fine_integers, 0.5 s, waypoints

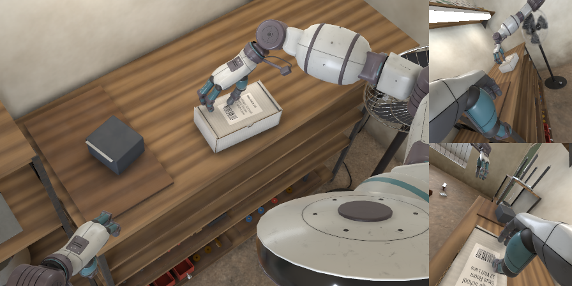R 648 -375 960, 5 16 -99, 32 93 17, 46, tips 21 27 152, 30 93 155, 6 94 154. L 490 155 1002, 12 -23 -96, -41 88 -26, 76, tips 21 -10 153, 30 -106 155, 6 -106 155. Base. Camera 26 310 2158, 37 -40 -84, -68 -74 5
64836,-37458,96010,5045,30622,2614,4630,2073,2671,15229,2984,9327,15453,579,9354,15429,49010,15512,100159,-6593,29782,-3956,7586,2090,-1000,15324,3005,-10631,15466,588,-10620,15481,0,0,0

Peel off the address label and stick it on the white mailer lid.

63572,-37703,102559,5802,30509,2620,6728,2115,1372,15299,2985,10045,15453,579,10072,15430,49095,15317,100246,-6589,29780,-3929,7525,2100,-1013,15326,2999,-10579,15464,593,-10574,15517,-2,-6,-3
